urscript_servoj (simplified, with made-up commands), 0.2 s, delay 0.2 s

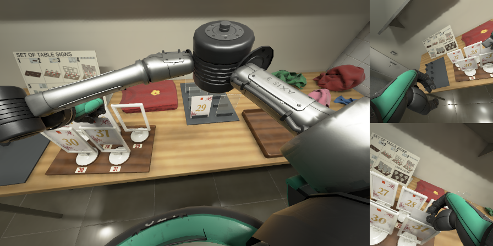R joints 97 -8 -95 91 -131 100 -59, 430 173 256, 23 11 -97, 92 -36 18, 0, tips 15 44 123, 24 52 125, 7 53 124, -10 43 56, -22 42 51. L joints 109 116 -57 123 98 -100 19, 243 473 453, -2 0 -100, -98 -21 2, 22, tips 15 -28 124, 24 -65 125, 6 -65 125, -10 -40 66, -21 -39 60. Torso joints 357. Base. Head -17 48. Camera 89 -22 561, 62 -19 -76, -29 -96 1
right: servoj([1.6938, -0.1341, -1.6590, 1.5943, -2.2845, 1.7380, -1.0248])
right: rq_move(255)
right: set_thumb([0.015, 0.044, 0.123])
right: set_index([0.024, 0.052, 0.125])
right: set_middle([0.007, 0.053, 0.124])
right: set_ring([-0.010, 0.043, 0.056])
right: set_little([-0.022, 0.042, 0.051])
left: servoj([1.9048, 2.0258, -1.0023, 2.1432, 1.7177, -1.7516, 0.3241])
left: rq_move(197)
left: set_thumb([0.015, -0.028, 0.124])
left: set_index([0.024, -0.065, 0.125])
left: set_middle([0.006, -0.065, 0.125])
left: set_ring([-0.010, -0.040, 0.066])
left: set_little([-0.021, -0.039, 0.060])
set_torso([0.357])
set_base([0.000, 0.000, 0.0000])
set_head([-0.2923, 0.8381])

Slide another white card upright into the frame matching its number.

right: servoj([1.6566, -0.1319, -1.6857, 1.5911, -2.3110, 1.7176, -1.0101])
right: set_thumb([0.022, 0.083, 0.098])
right: set_index([0.017, 0.026, 0.110])
right: set_middle([0.005, 0.032, 0.111])
left: servoj([1.9048, 2.0227, -0.9986, 2.1421, 1.7183, -1.7555, 0.3257])
left: rq_move(196)
left: set_index([0.024, -0.066, 0.126])
left: set_ring([-0.010, -0.041, 0.065])
set_torso([0.355])
